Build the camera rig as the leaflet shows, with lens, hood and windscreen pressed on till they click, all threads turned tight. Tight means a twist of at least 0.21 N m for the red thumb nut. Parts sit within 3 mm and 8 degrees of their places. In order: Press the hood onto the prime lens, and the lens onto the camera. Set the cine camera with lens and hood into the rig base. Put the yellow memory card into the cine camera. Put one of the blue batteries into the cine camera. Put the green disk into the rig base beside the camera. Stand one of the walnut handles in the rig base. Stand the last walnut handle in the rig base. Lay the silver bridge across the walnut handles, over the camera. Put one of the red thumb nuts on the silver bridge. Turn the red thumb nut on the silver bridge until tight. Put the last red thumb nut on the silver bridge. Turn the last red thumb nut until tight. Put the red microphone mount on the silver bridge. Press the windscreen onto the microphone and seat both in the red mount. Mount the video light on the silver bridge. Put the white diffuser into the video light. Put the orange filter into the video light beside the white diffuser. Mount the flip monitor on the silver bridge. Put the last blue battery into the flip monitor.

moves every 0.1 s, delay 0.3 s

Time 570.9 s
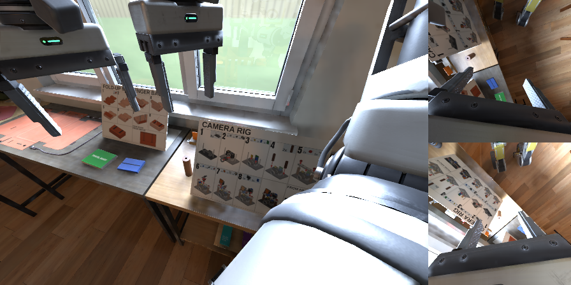C542 R488534307500600500423500436077e561479306 L449539300500600500424500436110e412500239 E460541

R501501501 L501500501 B500500447
R501500500 L501500500 B501500454
B501500469
hold
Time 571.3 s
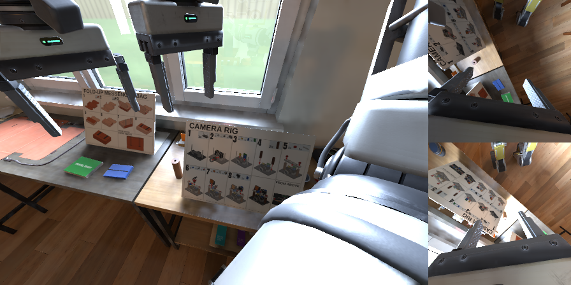C541 R488534307500600500423500436077e561480306 L449538300500600500424500436110e412500239 E460541

R498500500 L498500499
hold
hold
hold
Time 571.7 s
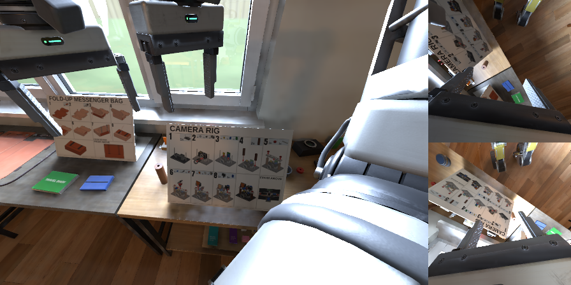C541 R489534307500600500424500436077e561480306 L449538300500600500424500436110e412500239 E460541

hold
hold
R512500506e512510506
R526500513500501500500e526518508
R542500520500508501500
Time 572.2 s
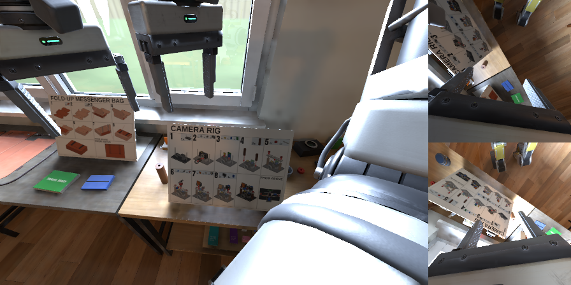C541 R488534307500600500423500436077e560480306 L449538299500600500424500436110e412500239 E460541

R552500524501517502500
R557500524502523502500
R556500522502525502500
R544500516501522502500
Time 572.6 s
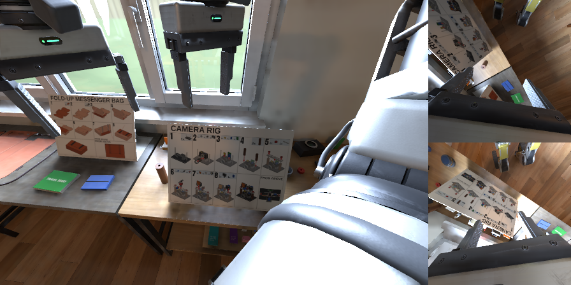C541 R496534311500600500422500437077e571487308 L449538299500600500424500436110e412500239 E460541

R531500511500517501500
R524500509500514501500
R523500509501513501500
R524500509501513501500e511519496
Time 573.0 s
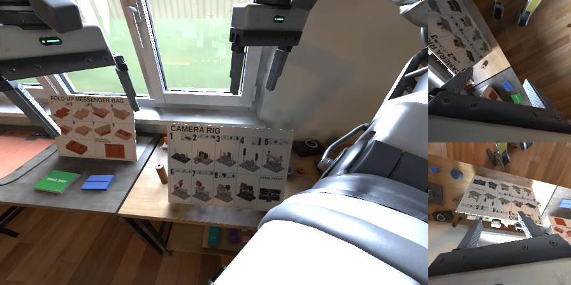C541 R520534321496600503406497467077e590505308 L449538299500600500424500436110e412500239 E460541

R523500508500514501500e514507486
R522499507500514501500e514501482
R522499508500513501500e514502482
R522500508500513502500e513503482
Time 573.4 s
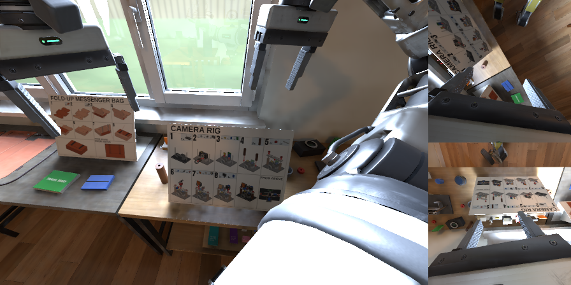C541 R532534325494600504401494490077e596516307 L449538299500600500424500436110e412500239 E460541

R522500508500514502500e513499479
R532500511500520503500e516487462
R547502516499530504500e517474441
R556507519498537506500e510468435
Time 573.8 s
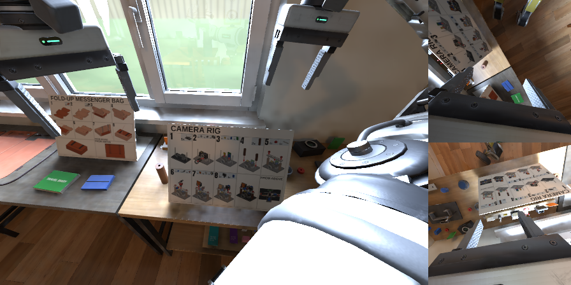C541 R541534328492600505401492508077e602518300 L449538299500600500424500436110e412500239 E460541

R557513520498539507500e505479449
R551525519498539507500e506499469
R544538517497539508500e507511481
R532549512496539508500e506511484
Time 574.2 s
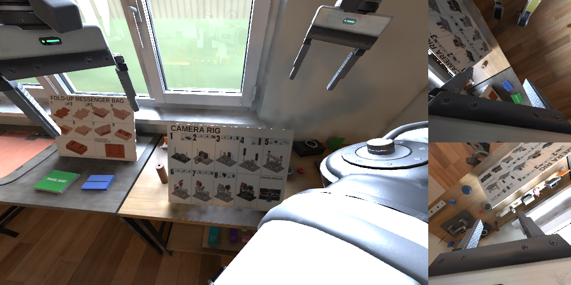C541 R561535335488599508415485551077e607508278 L449538299500600500424500436110e412500240 E460541

R520557508496538508500
R510561504495536508500
R503563502495535508500
R500563501495533508500
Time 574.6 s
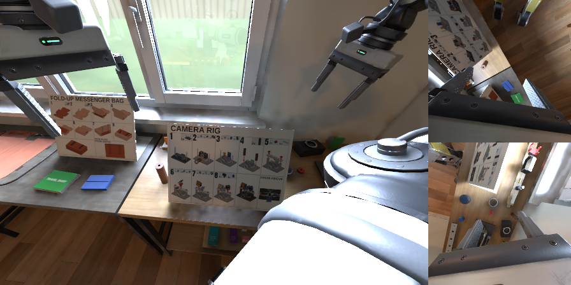C541 R579547342482598512454481587077e610511267 L449538299500600500424500436110e412500239 E460541

R499562500495531508500
R499562500495529508500
R499562501495526508500
R500562501496521506500
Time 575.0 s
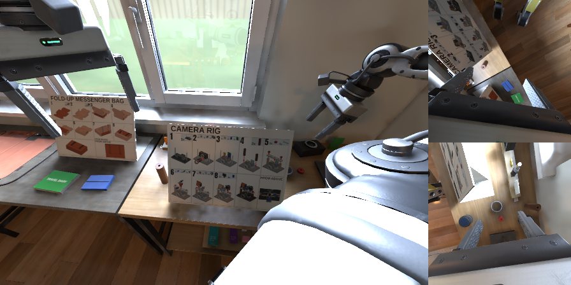C541 R583578344477596517515487598077e611513265 L449539299500600500424500436110e412500239 E460541

R500562500497514504500
R500554500498508502500
R500541500
R500524500
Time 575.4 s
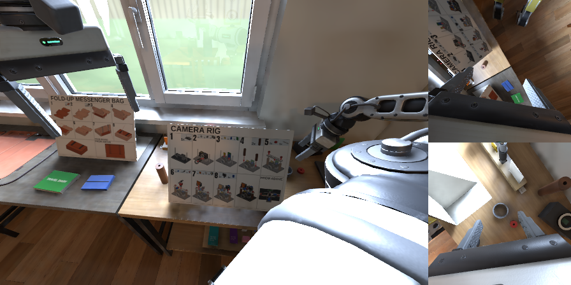C541 R582603344473594519550497587077e612518273 L449539299500600500424500436110e412500239 E460541

R500509500
hold
hold
hold
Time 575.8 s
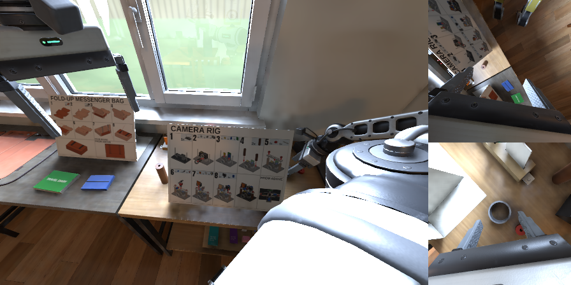C541 R582625344472594520559501581077e611524282 L449539299500600500424500436110e412500239 E460541

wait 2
R498506501
R496512502
R495516504501500500500
R495518504
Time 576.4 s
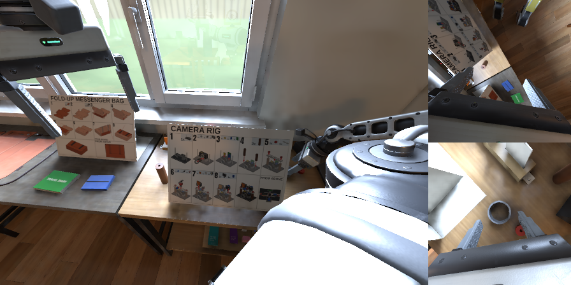C541 R582625344472594520559500581077e611524282 L449539299500600500424500436110e412500239 E460541

R495516504
R496511503
R498506501
hold
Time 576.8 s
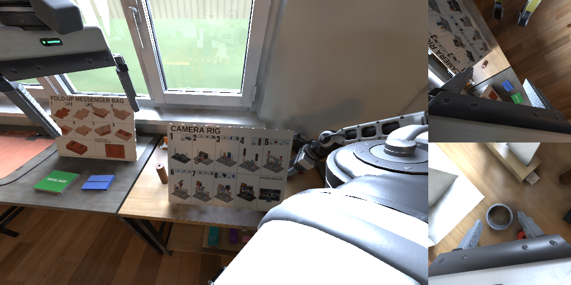C541 R580632345472594520559500581077e609527287 L449539299500600500424500436110e412500239 E460541

hold
R500499500500500500471
hold
R500500500
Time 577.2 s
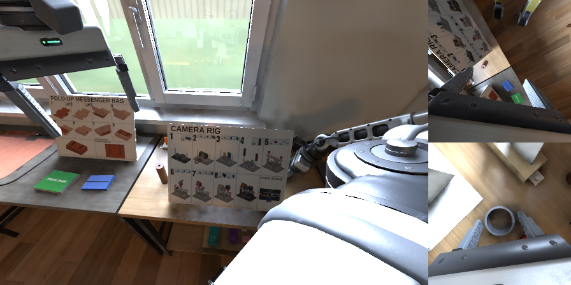C541 R579635346472594520559500581077e609528290 L449539299500600500424500436110e412500239 E460541

hold
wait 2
R501487499500499500500
R504472497500497499500
R512460489499485497500e508487470
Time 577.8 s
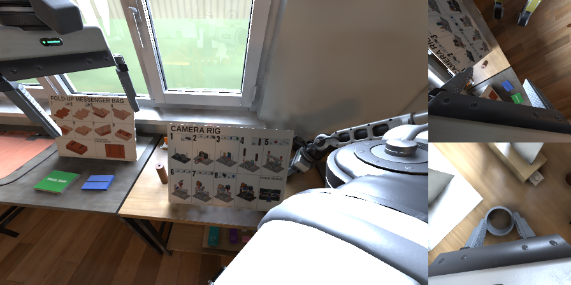C541 R579635346472594520559500581057e609528290 L449539299500600500424500436110e412500239 E460541

R520456482499471495500e508489465
R526463477499463495500e506493469
R528475473498460495500e504497477
R528488469498459497500e503500482
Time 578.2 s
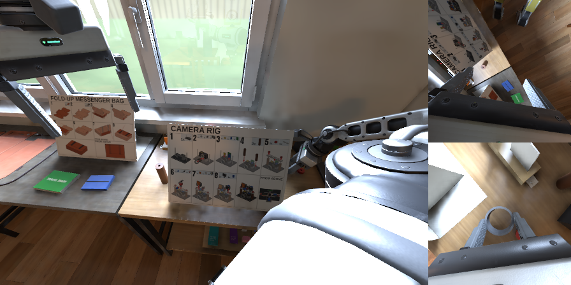C541 R582624344473595517550499587057e611524282 L449539299500600500424500435110e412500239 E460541

R524496466497459499500e502501486
R511500461497459501500e501499487
R497501458497459502500e500495487
R482502455497459504500e500496487
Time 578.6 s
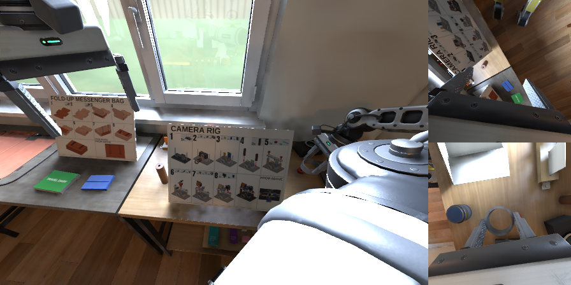C541 R592612334474597502501498600057e613522271 L449538299500600500424500436110e412500239 E460541

R472504456497462505500
R474509466497474504500
R481514476498488503500
R490510488
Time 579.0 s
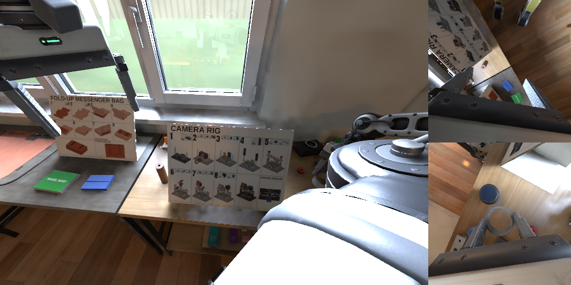C541 R593612314478595480436501577057e613520265 L449538299500600500424500436110e412500239 E460541

R497503497500499500500
hold
hold
hold
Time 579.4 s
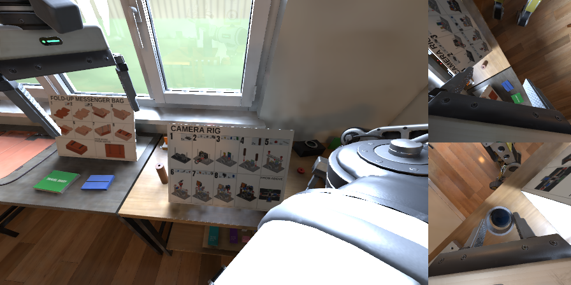C541 R585616302480594472419500559057e613520264 L449538299500600500424500436110e412500239 E460541

hold
hold
R500504500500501500500
R499507500
R499507500
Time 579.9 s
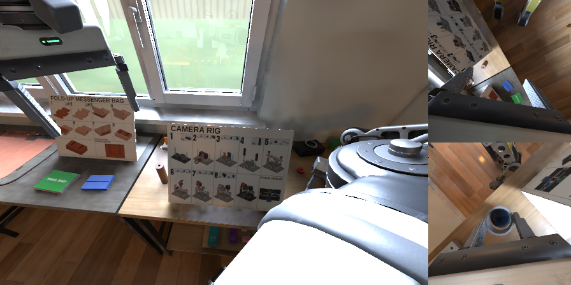C541 R585617302480594472419500558057e613520264 L449538299500600500424500436110e412500239 E460541

R500505500
R500505500
R500505500
R500506500
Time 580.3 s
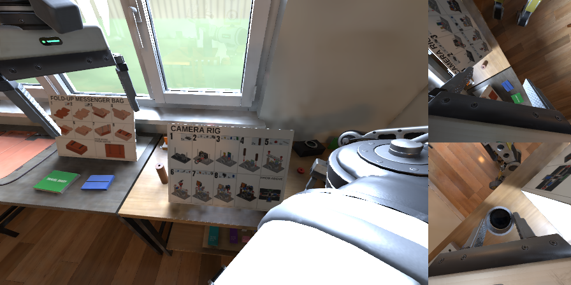C541 R584619302480594472419500559057e613520266 L449538299500600500424500436110e412500239 E460541

R500506500
R500504500
hold
hold
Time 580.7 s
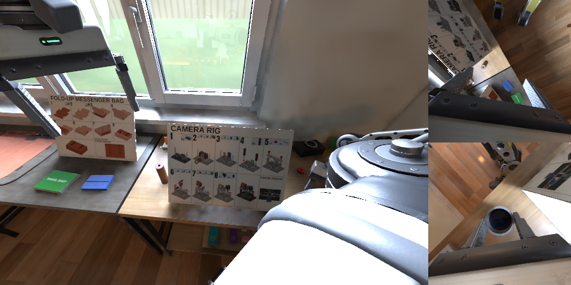C541 R584621302480594472419500559057e613521267 L449538299500600500424500436110e412500239 E460541

R500507500
R500511500501500499500e501506502
R500513500502500499500
R500515499502500499500
hold
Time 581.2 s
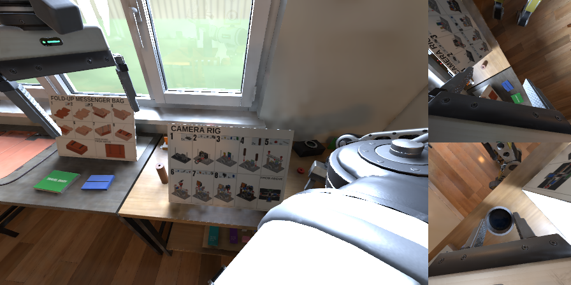C541 R584622303480594472419500559057e613522268 L449538300500600500424500436110e412500240 E460541

hold
R500511499
hold
hold
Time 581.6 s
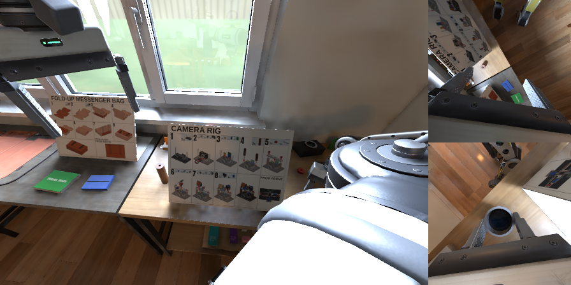C541 R585623303481595474420500559057e614522268 L449539300500600500424500436110e412500240 E460541

R500505500500500501500
R500500500499500502500
R500496500
R500493500
R500493500499500500500
R500497500
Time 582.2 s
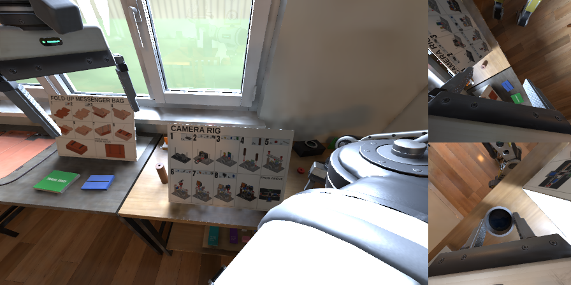C541 R584623303480594473419500559057e613522267 L449538299500600500424500435110e412500240 E460541

hold
hold
hold
R503489505500502499500
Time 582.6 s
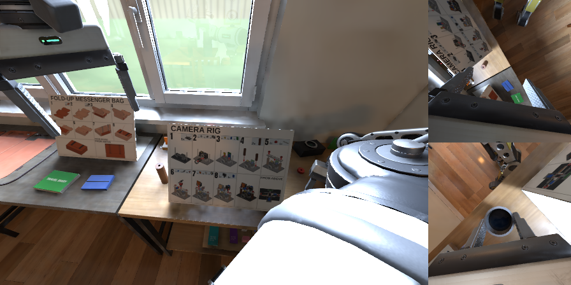C541 R584621303479594472419500559057e613522266 L449538299500600500424500436110e412500239 E460541

R507477512501506498500
R513469522502518494500
R518467532502530491500e498491493
R519473537502536491500
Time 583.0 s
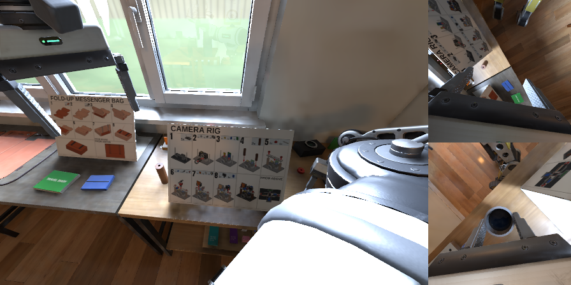C541 R585619303480594472420500560057e613521266 L449538299500600500424500436110e412500239 E460541

R519482538503538492500
R519488537504538493500
R518492537504538494500
R518495537504538495500e499500513
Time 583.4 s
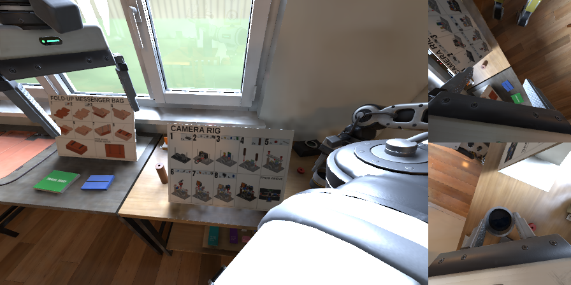C541 R593605318482597485457506590057e612517264 L449538299500600500424500436110e412500239 E460541

R517497536505538497500e500504512
R517498535505538499500
R518499535505538500500
R518499537506538501500
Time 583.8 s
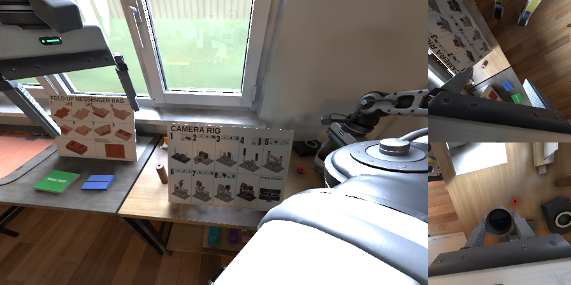C541 R601602334485599500514502599057e611515269 L449538299500600500424500436110e412500239 E460541

R518499538506538502500
R519500539506538504500
R520501542507538505500
R522503547507536506500
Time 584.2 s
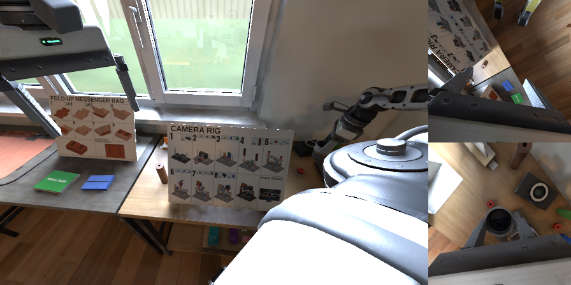C541 R609602351489598516566495575057e611517276 L449538299500600500424500436110e412500239 E460541

R523505549507532507500e493523532
R518509540505520504500
R511510527502507501500
R505507513
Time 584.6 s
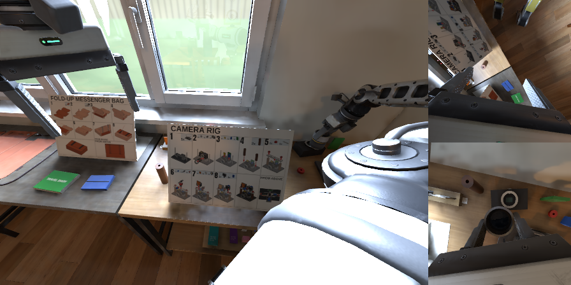C541 R618603370493595530596498528057e609521287 L449538299500600500424500436110e412500239 E460541

R501502504
hold
hold
hold
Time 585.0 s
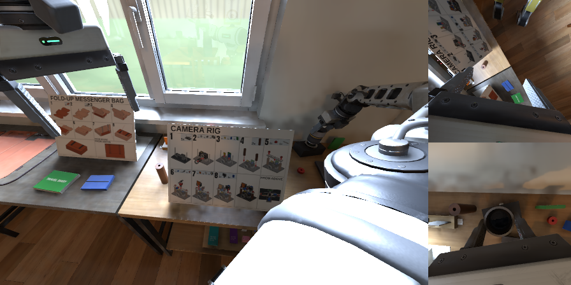C541 R623606380495594534599500516057e605529297 L449538299500600500424500436110e412500239 E460541

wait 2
R501503500
R501506500499500500500
R500507500
R500505500
R500505500
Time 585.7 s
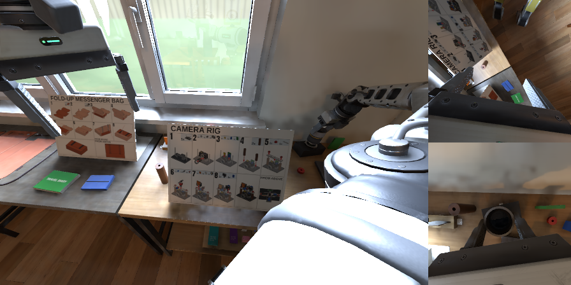C541 R623607380495594534599500516057e605529298 L449538299500600500424500436110e412500239 E460541

R500505500
R500506500
R500506500
hold
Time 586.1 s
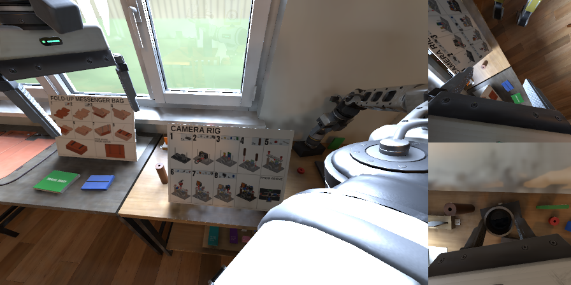C541 R623610380495594533599500516057e604530299 L449538299500600500424500436110e412500239 E460541

R500504500499500500500
hold
hold
R500507500
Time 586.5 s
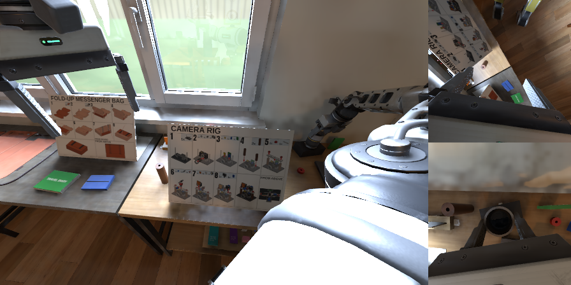C541 R623611381495594533599500516057e604531300 L449538300500600500424500436110e412500240 E460541

R500510500499500500500
R500513500498500499500
R500515500
hold
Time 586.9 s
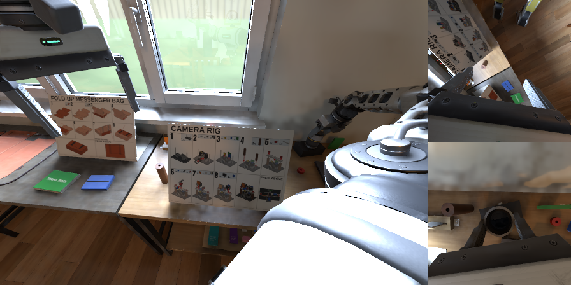C541 R623611381495594533599500516057e604531301 L449538300500600500424500436110e412500240 E460541

R500515500497499499500
hold
hold
R500508500499499499500
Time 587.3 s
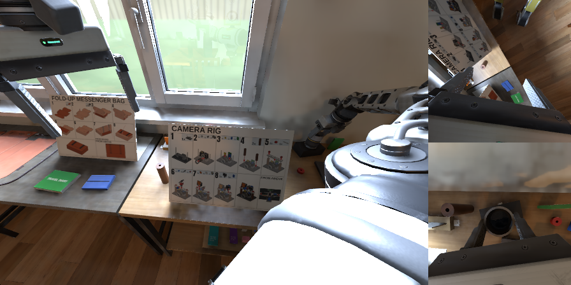C541 R623612381495594533599500515057e604532302 L449539300500600500424500436110e413500240 E460541

R500501500500499500500
R500496499
R500492499
R501491500
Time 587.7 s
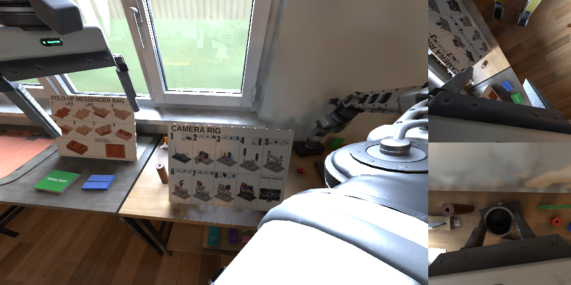C541 R623611381495594533599500516057e604531301 L449539300500600500424500436110e412500240 E460541

hold
hold
hold
hold
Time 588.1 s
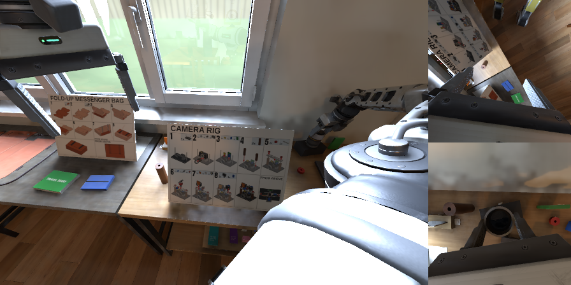C541 R623610380494594532599500516057e604530299 L449538299500600500424500436110e412500239 E460541

R499484499
R499468499500502500500
R501451499499507500500
R501439498497513501500e503483489
R501434496497518502500e502482490
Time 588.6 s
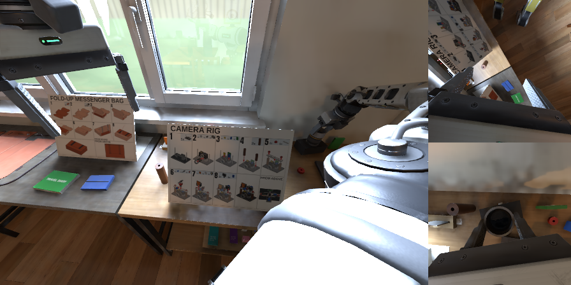C541 R623607380494594532599500516057e604529298 L449538299500600500424500436110e412500239 E460541

R501434493497522502500e500481491
R500437486497524502500
R499442477497525501500
R497458461497527501500
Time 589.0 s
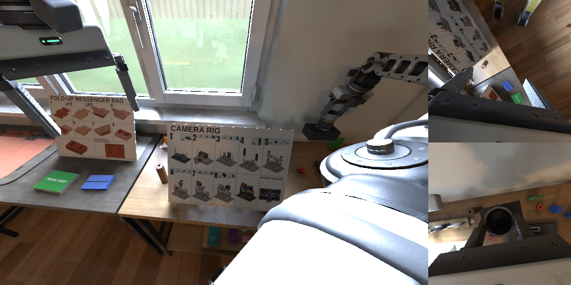C541 R623583379499596529600501498057e606522294 L449538299500600500424500436110e412500239 E460541

R492477446497529501500
R484491440497529500500
R474497441498529499500e496474452
R464500445498530499500e497485457
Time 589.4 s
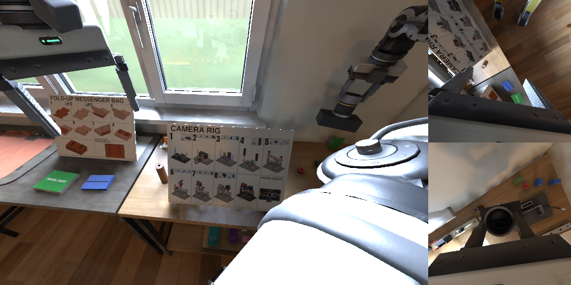C541 R623559365509597521589502455057e606510285 L449538299500600500424500436110e412500239 E460541

R460502448499530499500e503503463
R459507451500529498500e508517471
R460515455500528497500e512527481
R465530462501527497500e514535493
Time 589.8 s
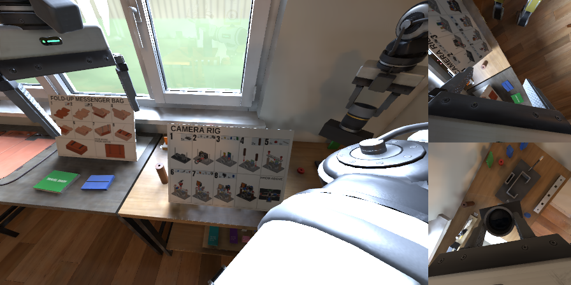C541 R610558340519597512560498420057e605499264 L449538299500600500424500436110e412500239 E460541

R472544471502526497500e510526503
R481554481502523497500e505513513
R488559488501520497500e504508522
R494561494501516497500e503508530
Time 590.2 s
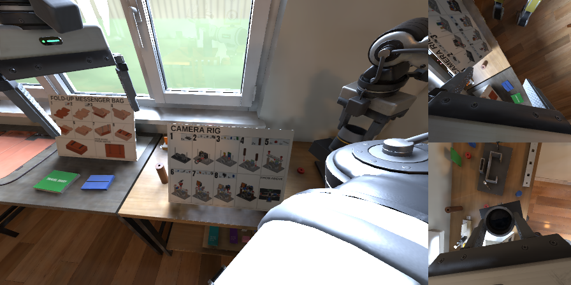C541 R596565324527596505527497404057e610509255 L449538299500600500424500436110e412500239 E460541

R497559498501512498500e502510533
R499547499501507499500e500511528
R499532499e500509518
R499515499
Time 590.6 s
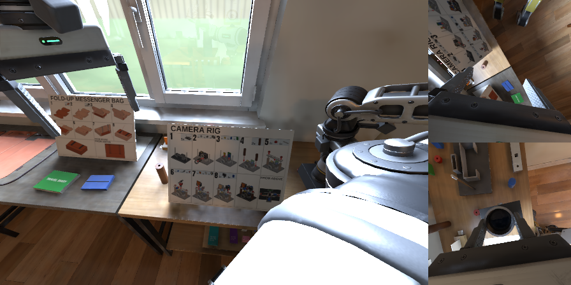C541 R591595317533594498494500400057e611514263 L449538299500600500424500436110e412500239 E460541

hold
R500498500
hold
hold
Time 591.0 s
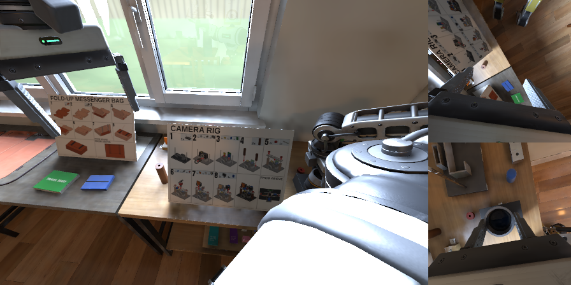C541 R590608317534594497490501400057e612518272 L449538299500600500424500436110e412500239 E460541

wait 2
R499502500
R499506500
R500508500500500501500
R500507500
R500503500
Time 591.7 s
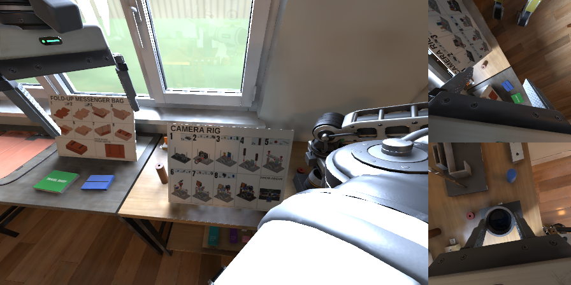C541 R591609317533594497490500400057e612518273 L449538299500600500424500436110e412500239 E460541

R500502500
hold
hold
R500504500500500501514
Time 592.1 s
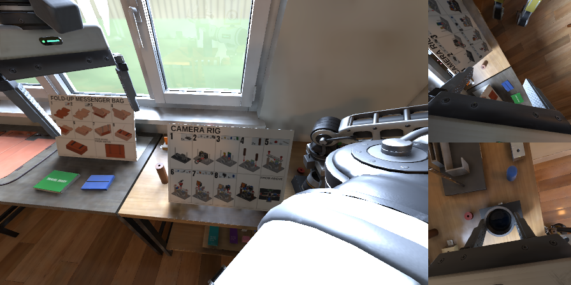C541 R591611318533594497490500400057e612519274 L449538299500600500424500436110e412500240 E460541

hold
hold
hold
hold
hold
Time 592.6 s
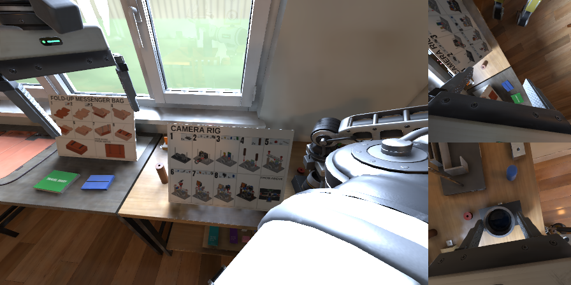C541 R591612317533595497490500400071e612519274 L449538299500600500424500436110e412500239 E460541

R498494500
R495484500
R494472500500500500503
R495462500
R498460500e500496482
